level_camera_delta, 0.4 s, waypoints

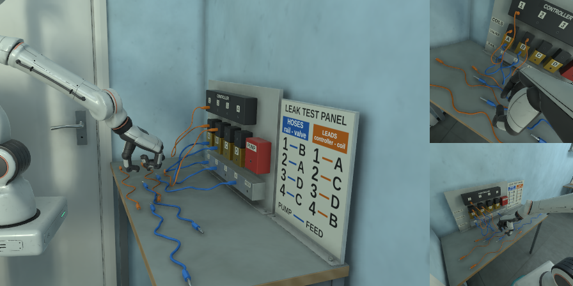R -239 370 1226, -11 97 21, 89 0 45, 9, tips 25 45 155, 25 89 157, 9 62 105, -14 57 94, -30 55 85. Base. Camera 436, 0 21 98, 100 -2 0

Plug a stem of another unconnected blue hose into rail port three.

R503566526501503501501t500500500i500500500m500500500r500500500l500500500 B500500500
